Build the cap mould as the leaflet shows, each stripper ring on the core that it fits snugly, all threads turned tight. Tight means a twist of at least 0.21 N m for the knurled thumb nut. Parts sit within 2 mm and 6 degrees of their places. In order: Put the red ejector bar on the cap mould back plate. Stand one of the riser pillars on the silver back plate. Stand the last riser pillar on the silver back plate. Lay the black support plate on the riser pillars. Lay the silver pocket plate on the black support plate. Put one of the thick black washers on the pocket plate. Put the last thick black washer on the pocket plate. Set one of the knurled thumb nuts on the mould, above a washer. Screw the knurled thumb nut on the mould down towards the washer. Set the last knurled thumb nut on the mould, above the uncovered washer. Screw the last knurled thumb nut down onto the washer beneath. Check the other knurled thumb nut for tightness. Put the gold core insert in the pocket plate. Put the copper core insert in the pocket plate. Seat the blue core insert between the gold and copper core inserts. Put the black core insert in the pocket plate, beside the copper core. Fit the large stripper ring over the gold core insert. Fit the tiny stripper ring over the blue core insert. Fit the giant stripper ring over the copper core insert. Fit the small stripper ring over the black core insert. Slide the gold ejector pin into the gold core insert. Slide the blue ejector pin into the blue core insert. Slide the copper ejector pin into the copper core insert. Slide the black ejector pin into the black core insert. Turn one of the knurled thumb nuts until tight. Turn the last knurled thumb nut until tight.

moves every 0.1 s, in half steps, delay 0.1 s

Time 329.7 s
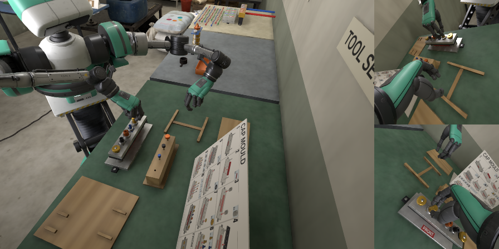C544 R451645414501600499600499490014t515530624i524558626m506561625r490543556l478541551e370570357 L516639429499600501580501560031t515476625i524430626m507430626r490460566l479461560e496607510

Rt500496500i500509500r500500503l501498503
Rt500499500i499507500r500499504l501498505
Rr500497505
R500496500r500497504
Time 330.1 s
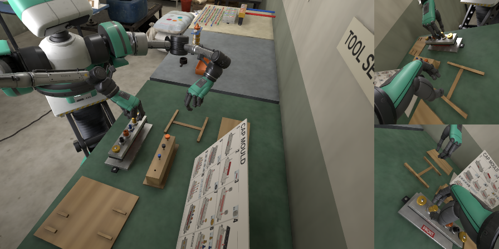C544 R451645414501600499600499491024t515527624i524566626m506566625r490542560l479539555e370570357 L516639429499600501580501560031t515476625i524430626m507430626r490460566l479461560e496607510

R503480496m501500500r500498504l500500502
R505464488500502500500i500499499r500500502
R523468464500508500500r500500502l500500502
R541480442500512500500r500500502e496496500
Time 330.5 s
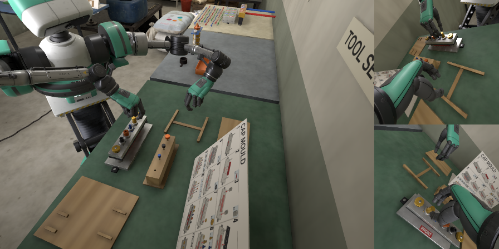C544 R453640412501600499599499489024t515527624i524566625m507566625r490540564l478539557e368568356 L516639429499600500580501560031t515476625i524430626m507430626r490460566l479461560e496607510

R552492425500512500500l501500502
R561498419500512500500r500501501
R562502416500512500500r500501501
R562500418500510500500e521518503
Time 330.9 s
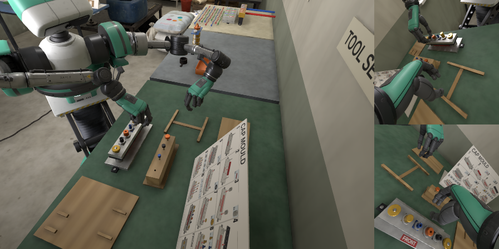C544 R465638395501600500598499480023t515527624i524566625m507566625r490540566l479539559e370572356 L516639429499600501580501560031t515476625i524430626m507430626r490460566l479461560e496607510

R560502417500510500500e522516505
R557504416500510500500e525518506
R547508423499510498500e521524501
R533512435499510498500e516522501
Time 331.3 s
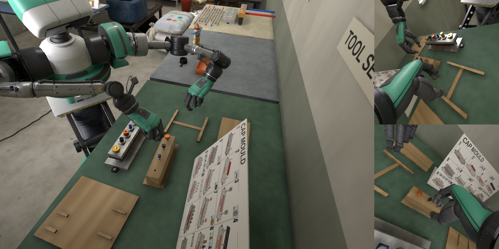C544 R478639377500600500596500473023t515527624i524566625m507566625r490540566l479539559e375576357 L516639429499600500580501560031t515476625i524430626m507430626r490460566l479461560e496607510

R519516457499508498500
R511512477
R505508491
R501506497
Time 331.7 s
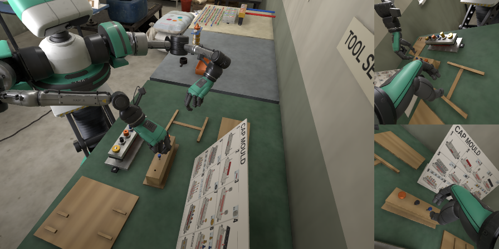C544 R482642369500600500595500468023t515527624i524566625m507566625r490540566l479539559e376579357 L516639429499600501580501560031t515476625i524430626m507430626r490460566l479461560e496607510

hold
hold
hold
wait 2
R499514503
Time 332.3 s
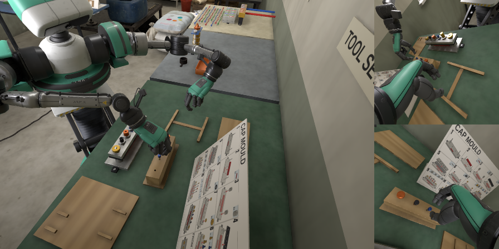C544 R482643369501600500595499468023t515527624i524566625m507566625r490540566l479539559e376579357 L516639429499600501580501560031t515476625i524430626m507430626r490460566l479461560e496607510

R499528503
R500532500
R500528500
R498516501
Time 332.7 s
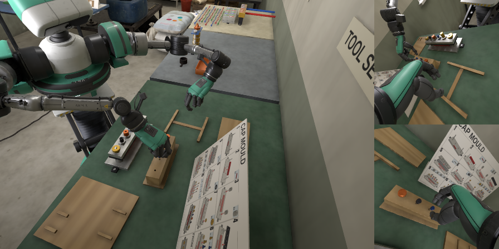C544 R482648369501600500595499468023t515527624i524566625m507566625r490540566l479539559e377582356 L516639429499600501580501560031t515476625i524430626m507430626r490460566l479461560e496607510

hold
R500498500
Rt500503500i500499500m500498500
Rt500505500i500497500m500495500
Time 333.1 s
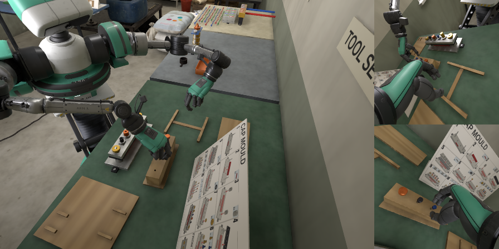C544 R482650369501600500595499468021t515529624i524565625m507565625r490540566l479539559e377582356 L516639429499600501580501560031t515476625i524430626m507430626r490460566l479461560e496607510

hold
Rt500504500i500497500m500495500
Rt500504500i500497500m500495500
Rt500504500i500496500m500495500
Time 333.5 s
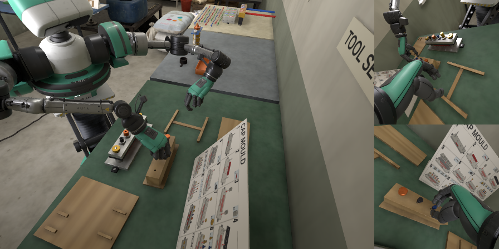C544 R482650369501600500595499468012t515533624i524562625m507560625r490540566l479539559e377582356 L516639429499600501580501560031t515476625i524430626m507430626r490460566l479461560e496607510

Rt500504500m500495500
Rt500504500i500496500m500495500
Rt500499500i500496501m499500500
hold
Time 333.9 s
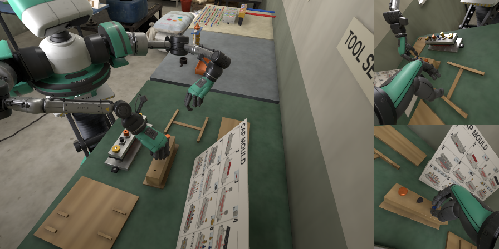C544 R482649369501600500595499468007t516535625i524558625m507557626r490540566l479539559e377582356 L516639429499600501580501560031t515476625i524430626m507430626r490460566l479461560e496607510

Ri500495500
Rt500502499m500499499
Rt500507498i499497498m500496498r500500499l500500499
Rt500506499i499499499m500497499r500500497l500500498
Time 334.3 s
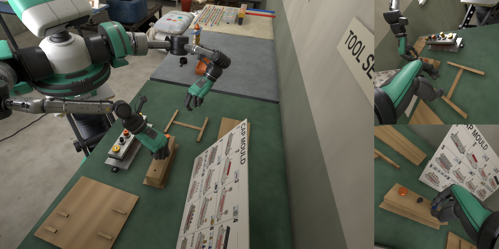C544 R482650369501600500595499468005t515535624i524554626m506557625r490540566l479539559e377582356 L516639429499600501580501560031t515476625i524430626m507430626r490460566l479461560e496607510

Rl500500497
Rr500500497
Ri500498499r500500497l500501498
Rm500497499r500501498
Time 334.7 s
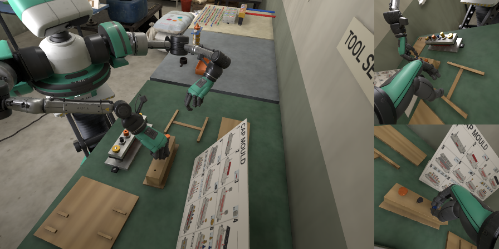C544 R482650369501600500595499468004t515536625i523555625m506557625r490540562l479539556e377582356 L516639429499600501580501560031t515476625i524430626m507430626r490460566l479461560e496607510

hold
R500496500
R500480500
R500460500e495480503
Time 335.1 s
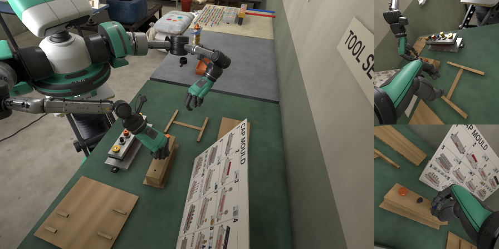C544 R482648369501600500595499468004t515536625i524554625m506557625r490541561l478540556e377582356 L516639429499600501580501560031t515476625i524430626m507430626r490460566l479461560e496607510

R498446501e495474504
R498444501e493474504
R497452504
R491464513500496500500
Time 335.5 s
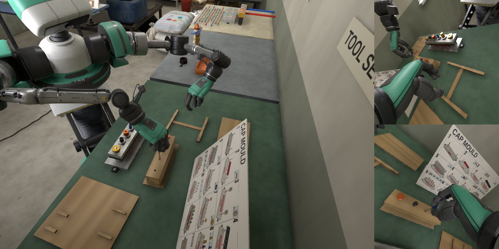C544 R482637370501600500595499468004t515536625i524554625m506557625r490541561l478540556e376576357 L515639429499600501580501560031t515476625i524430626m507430626r490460566l479461560e496607510

R479466535500488500500
R463466556500480500500
R449466574500476500500e466472494
R440468583501474502500
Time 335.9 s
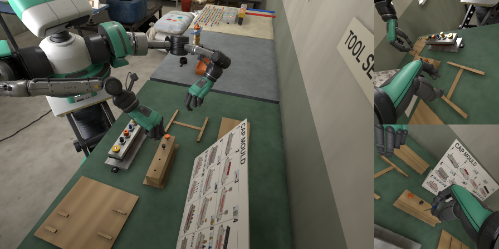C544 R474630381501600500598499481004t515536625i524554625m506557626r490541561l478540556e370572356 L516639429499600501580501560031t515476625i524430626m507430626r490460566l479461560e496607510

R436472583501474502500t500505498i500499500m500496498r500500499l500500499
R434474579501472502500
R437478571503474501500r500501498e463486493
R442482559503476501500l501500499
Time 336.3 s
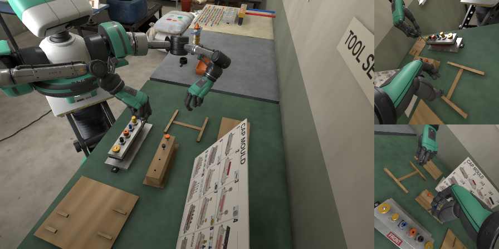C544 R460624397501600500600499501004t516536624i524555625m506556625r490541560l478540555e362568354 L516639429499600501580501560031t515476625i524430626m507430626r490460566l479461560e496607510

R460494542501484502500
R480504523500490500500
R493508508
R498506501t500504499
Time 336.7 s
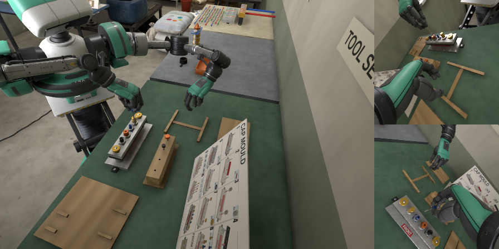C544 R455624403501600500600499509004t516536624i524554625m506556625r490542559l479540554e359568353 L516639429499600500580501560031t515476625i524430626m507430626r490460566l479461560e496608510

R500504500501500502500r500500501
Rl500500501
hold
hold
hold
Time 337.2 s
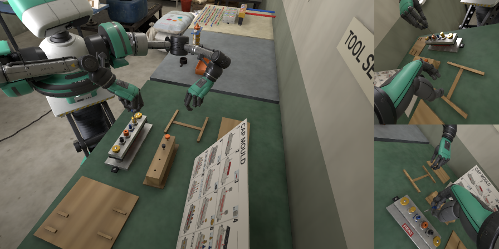C544 R455625403501600500600499509004t516536624i524554625m506556625r490542560l479540555e359568353 L516639429499600501580501560031t515476625i524430626m507430626r490460566l479461560e496608510

R486502503
R473504504499500498500
R473502504
R478502506
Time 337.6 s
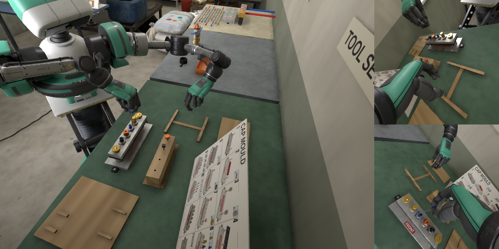C544 R451625404502600500600499509004t516536624i524554625m506556625r490542560l479540555e356568352 L516639429499600501580501560031t515476625i524430626m507430626r490460566l479461560e496608510

R487502504
R494500501500500500500
R497500499
hold
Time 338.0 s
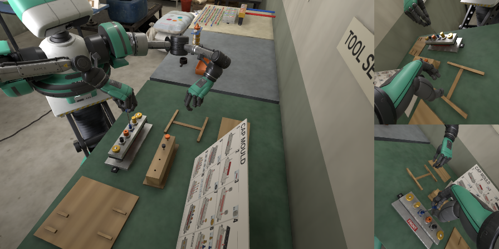C544 R449626404502600500600498509004t516536624i524554625m506556625r490542560l479540555e354569352 L516639429499600501580501560031t515476625i524430626m507430626r490460566l479461560e496608510

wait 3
R500504500501500497500
R500508500
R500510500
R500508500
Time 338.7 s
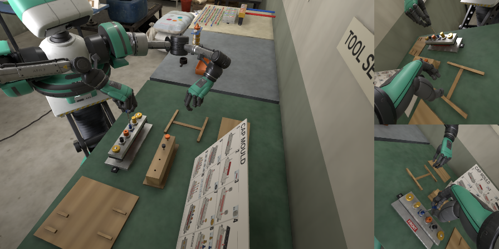C544 R449627404503600500600497509004t516536624i524554625m506556625r490542560l479540555e354569351 L516639429499600501580501560031t515476625i524430626m507430626r490460566l479461560e496608510

hold
hold
hold
hold
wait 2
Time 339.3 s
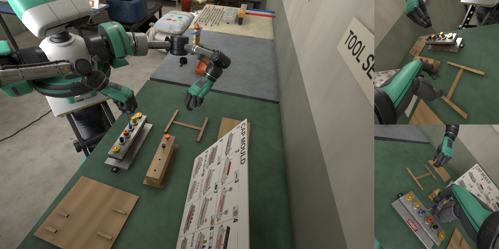C544 R449628404503600500600497509004t516536624i524554625m506556625r490542560l479540555e354570351 L516639429499600501580501560031t515476625i524430626m507430626r490460566l479461560e496608510

R498516501e500498500
R498534501
R498544501
R498544501
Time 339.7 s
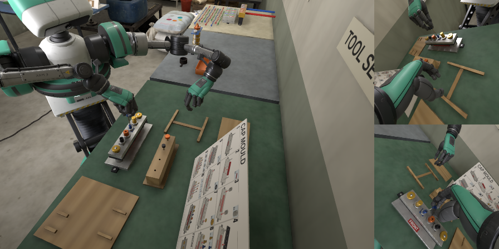C544 R449634404503600500600497509004t516536624i524554625m506556625r490542560l479540555e355571351 L516639429499600500580501560031t515476625i524430626m507430626r490460566l479461560e496607510

R497544499
R497542499
R498534501
R500524500e507504501
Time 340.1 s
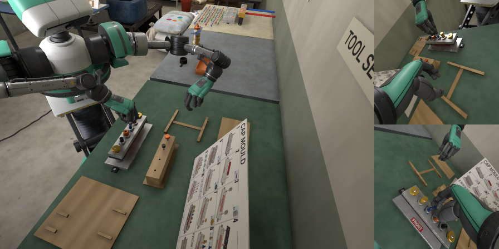C544 R448643404503600500600497509004t516536624i524554625m506556625r490542560l479540555e357576350 L516639429499600501580501560031t515476625i524430626m507430626r490460566l479461560e496607510

R500514500e505500502
hold
hold
hold
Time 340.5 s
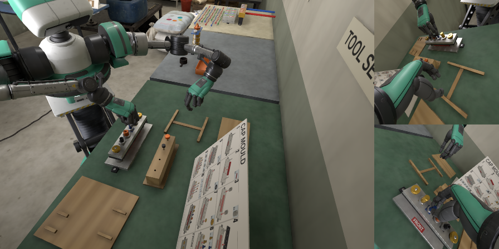C544 R448644404503600500600497509004t516536624i524554625m506556625r490542560l479540555e358575350 L516639429499600501580501560031t515476625i524430626m507430626r490460566l479461560e496607510

Rt500503499m500498499
Rt500501500i500499500m500499500
Rt500499500i500501500m500501500
R498500501t500498500i500502500m500501500
Rt500498500i500503500m500502500
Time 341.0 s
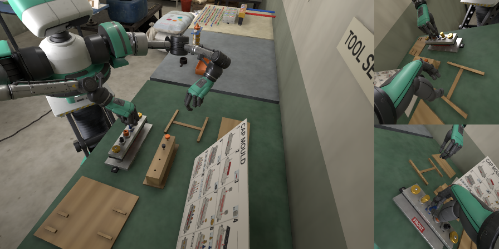C544 R448644404503600500600497509005t516535624i524555625m506557625r490542560l479540555e358575350 L516639429499600501580501560031t515476625i524430626m507430626r490460566l479461560e496607510

Rt500497500i500503500m500503500
Rt500496500i500506500m500505500r500500501l500500501
Ri500506500m500505500r500500502l500500502
Rm500503500
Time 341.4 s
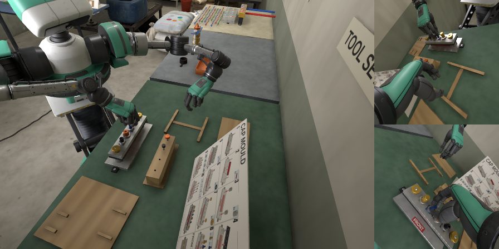C544 R448645404503600500600497509013t515532624i524560625m506561625r490542561l478540555e358575350 L516639429499600501580501560031t515476625i524430626m507430626r490460566l479461560e496607510

Rr499500502l500500502
R500496500r499500502l500500502
R504478498
R513462494r500500502
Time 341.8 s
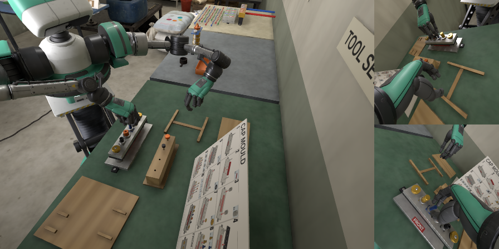C544 R448644404503600500600497509017t515531624i524563625m506563625r490542563l478540558e357575350 L516639429499600501580501560031t515476625i524430626m507430626r490460566l479461560e496607510

R537460480500496500500l500499501
R566470467t500497500i499503500m500503500r500499501
R588486466501498502500t500492500i499508500m500508500l501499501
R597496470i500507500r500499501e569510522
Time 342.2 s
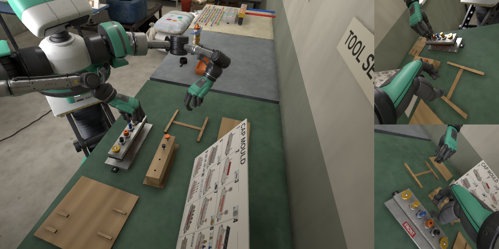C544 R459636399502600501599498511020t515529624i524565625m506565625r490541565l478539559e364575352 L515639429499600501580500560031t515476625i524430626m507430626r490460566l479461560e496607510

R600502478498500501500
R599506483497498499500
R587514486500492500500
R569520486500486500500
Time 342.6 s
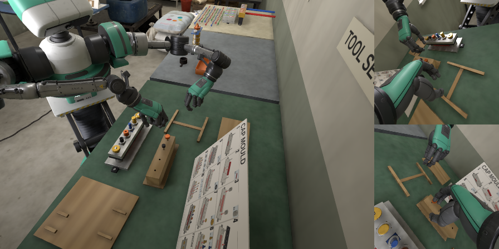C544 R480637395500600500599500513033t515523624i524571625m506571625r490541566l479539560e380580358 L516639429499600501580500560031t515476625i524430626m507430626r490460566l479461560e496607510

R542524491499488498500
R516520497
R504514498
R500506500
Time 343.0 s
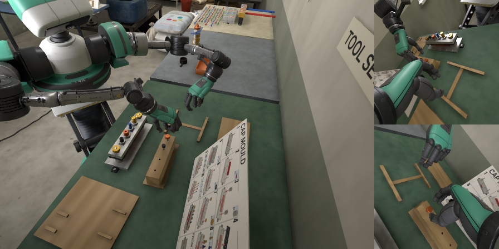C544 R488642393500600500598500520033t515523624i524571625m506571625r490541566l479539560e384586360 L516639429499600501580501560031t515476625i524430626m507430626r490460566l479461560e496607510

R498502501
hold
hold
hold
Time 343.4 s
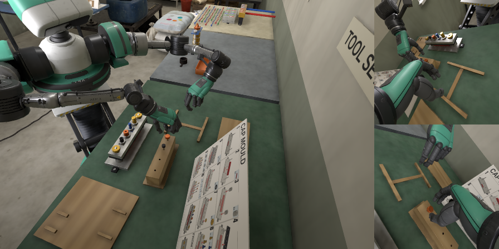C544 R488643393501600500598499519033t515523624i524571625m506571625r490541566l479539560e384586360 L516639429499600501580501560031t515476625i524430626m507430626r490460566l479461560e496607510

hold
R500514500
R501530497e503506501
R501534497
R500528500
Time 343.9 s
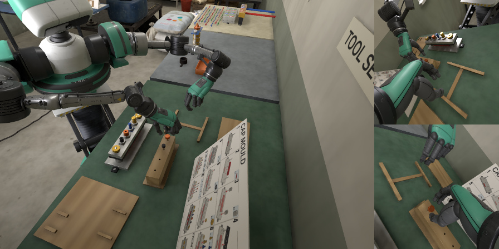C544 R488647393501600500598499519033t515523624i524571625m506571625r490541566l479539560e385587360 L516639429499600501580501560031t515476625i524430626m507430626r490460566l479461560e496607510

R498516501
hold
hold
Rt500503500i500497500m500497500
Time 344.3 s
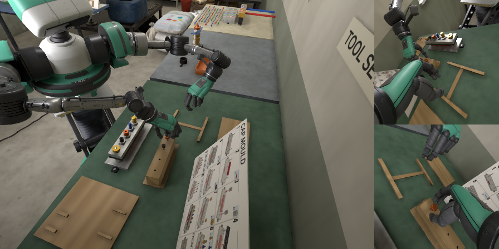C544 R488650393501600500598499519033t515523624i524571625m506571625r490541566l479539560e385588360 L516639429499600501580501560031t515476625i524430626m507430626r490460566l479461560e496607510

Rt500505500i500495500m500495500
hold
Rt500504500i500495500m500495500
Rt500503500i500495500m500495500
Rt499503500i500495500m500495500
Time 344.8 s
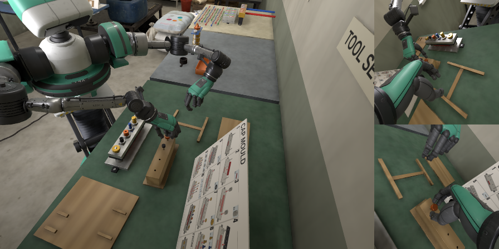C544 R488650393501600500598499519022t516528624i524565625m506565625r490541566l479539560e385588360 L516639429499600501580501560031t515476625i524430626m507430626r490460566l479461560e496607510

Rt499504500i500495500m500495500
Ri500495500m500495500
Rt500499500i500495500m500499500
Rt501504499i499498499m500498499
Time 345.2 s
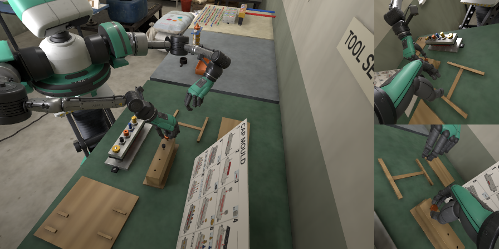C544 R488650393501600500598499519015t515530625i524560626m506561626r490541566l479539560e385588360 L516639429499600501580501560031t515476625i524430626m507430626r490460566l479461560e496607510

Rt501509498i499497499m500497498r500500498l500500498
Rt501512497i499497498m500496498r500500497l501500497
Rt501508498i499497499
Rt501508498i499496499r500500497l501501497
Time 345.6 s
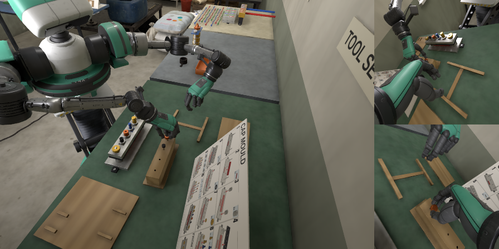C544 R488650393501600500598499519014t515531624i524560625m506561625r490541564l479539558e385588360 L516639429499600501580501560031t515476625i524430626m507430626r490460566l479461560e496607510

Ri499495499m500495498r500500497
Rl500500498
Rr500500497l500500498
R500496500
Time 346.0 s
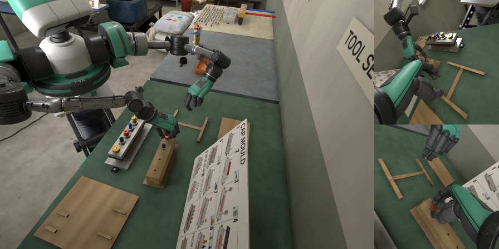C544 R488650393501600500598499519014t515531624i524559626m506560625r490540561l479540555e385588360 L516639429499600501580501560031t515476625i524430626m507430626r490460566l479461560e496607510

R500480500r500501497l500501498
R500462500
R500452500
R498448501r500501499l500501499
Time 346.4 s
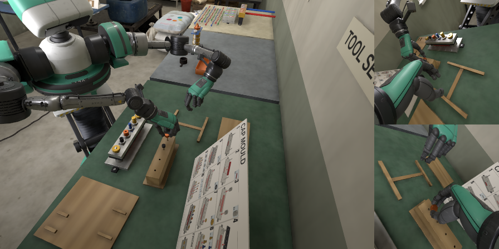C544 R488644393501600500598499519014t515531624i524559626m506560625r490541558l478540553e384586360 L516639429499600501580501560031t515476625i524430626m507430626r490460566l479461560e496607510

R496452502
R492458502e491476500
R473464504500502500500
R451466509500506500500
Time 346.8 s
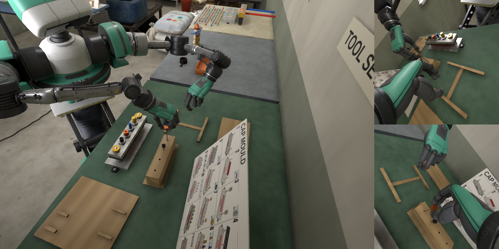C544 R487635393501600500598499519014t515531624i524559626m506560625r490542557l478541552e381580360 L516639429499600501580501560031t515476625i524430626m507430626r490460566l479461560e496608510

R427466509502508499500
R410466508502510499500t501510497i499495498r500501499l500500499
R404466505500510500500t501511497e420462477
R405470502501510502500t501512497i499494498m499494498e418464482
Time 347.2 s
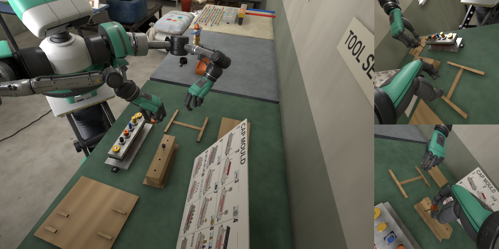C544 R470628395502600500599498513014t515531624i524559626m506560625r490542557l478541551e366573354 L516639429499600500580501560031t515476625i524430626m507430626r490460566l479461560e496608510

R417476498501506502500
R433484495501504502500
R458496496
R479504499
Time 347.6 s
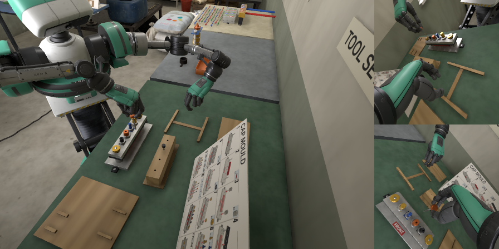C544 R454623394502600500600498508013t515531624i524559626m506560625r490543556l478541551e353570351 L515639429499600500580501560031t515476625i524430626m507430626r490460566l479461560e496607510

R493508499t501509497i499495498m500495498
R497506499t500508498m500496499
R500502500
Ri499496499
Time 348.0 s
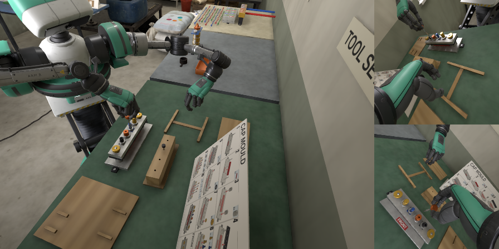C544 R452624394502600501600498508013t515531624i524559625m506560626r490543556l478541551e352571351 L516639429499600501580501560031t515476625i524430626m507430626r490460566l479461560e496607510

Rm500496498
hold
hold
R487502504496500500500
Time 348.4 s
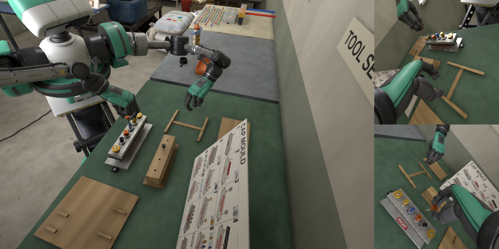C544 R452624394502600501600498508014t514531624i524559626m506560626r490543556l478541551e352571351 L516639429499600501580501560031t515476625i524430626m507430626r490460566l479461560e496607510

R474504506492500502500
R474504506492500502500
R480504505494500501500
R488502503
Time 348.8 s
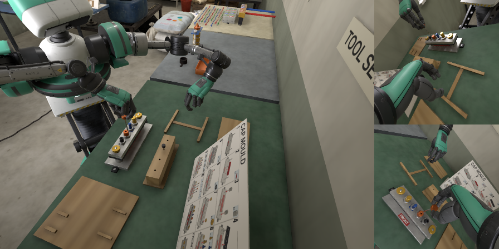C544 R448625395501600496600499508014t514531624i524559626m506560626r490543556l478541551e350569351 L515639429499600501580501560031t515476625i524430626m507430626r490460566l479461560e496607510

R494500501498500501500
hold
hold
hold
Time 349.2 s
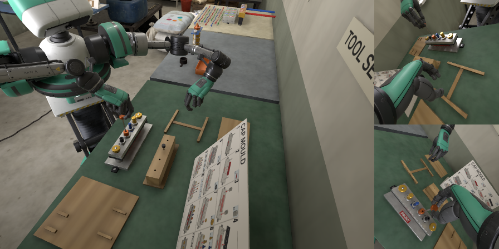C544 R446626395501600494600500508014t514531624i524559626m506560626r490543556l478541551e349569351 L516639429499600501580501560031t515476625i524430626m507430626r490460566l479461560e496607510

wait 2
R501504502
R501508502
R498510501
R498508501
R500504500
